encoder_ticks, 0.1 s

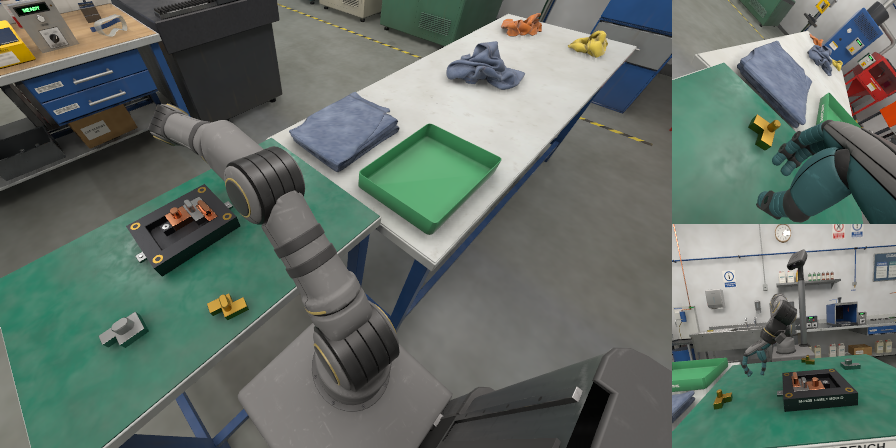R joints 9 44 13 62 -47 84 106, 575 -121 90, 0 -2 -100, -9 -100 2, 28, tips 13 19 105, 20 60 105, 5 59 105. Torso joints 484. Base. Camera -7 106 599, 44 -43 -79, -70 -71 0
2147,2546,2198,2750,1509,3000,3253,28,13,19,105,20,60,105,5,59,105,484,0,0,2048

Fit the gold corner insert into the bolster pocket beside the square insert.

2241,2597,2192,2674,1503,2944,3142,28,13,19,105,20,59,105,5,59,105,484,0,0,2048
